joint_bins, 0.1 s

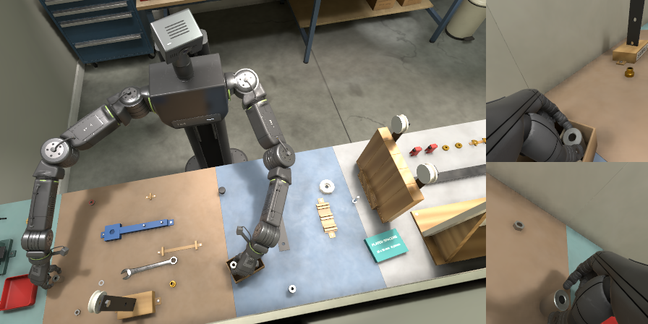R joints 88 64 -108 53 84 -36 24, 599 -600 40, 2 -5 -100, 90 -44 4, 21, tips 12 16 105, 13 63 106, 5 37 62, -8 34 55, -18 33 50. L joints 63 19 -53 55 78 -56 4, 670 52 47, -18 -43 -88, -91 42 -1, 11, tips 13 -23 104, 13 -55 105, 6 -38 54, -8 -35 48, -18 -35 43. Torso joints 700. Base. Camera 830 108 1098, -48 4 -88, 17 98 -5

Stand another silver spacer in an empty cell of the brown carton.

128 128 128 128 128 128 128 66 128 129 128 128 128 128 128 128 128 128 128 128 128 128 128 128 128 128 128 128 128 128 0 128 128 128 128 128 128 128 128 128 128 128 128 128 128 128 128 128 128 128
